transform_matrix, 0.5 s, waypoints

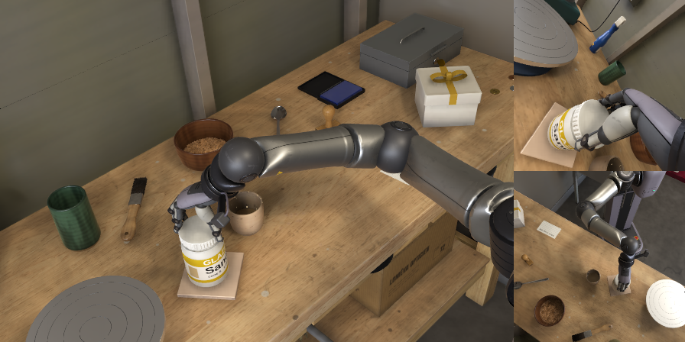R 557 -339 1006, 1 0 -100, 90 -43 1, 69, tips 12 -1 105, 18 80 107, 4 79 105, -11 78 102. Camera 419 375 1724, 2 -77 -64, -100 4 -9
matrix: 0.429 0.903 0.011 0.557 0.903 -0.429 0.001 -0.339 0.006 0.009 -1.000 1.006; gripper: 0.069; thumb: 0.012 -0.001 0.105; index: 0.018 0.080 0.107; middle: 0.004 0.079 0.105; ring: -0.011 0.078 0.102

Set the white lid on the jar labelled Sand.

matrix: 0.987 0.163 0.002 0.558 0.163 -0.987 0.004 -0.344 0.003 -0.004 -1.000 1.000; gripper: 0.054; thumb: 0.015 0.046 0.099; index: 0.016 0.056 0.108; middle: 0.004 0.063 0.104; ring: -0.011 0.079 0.102
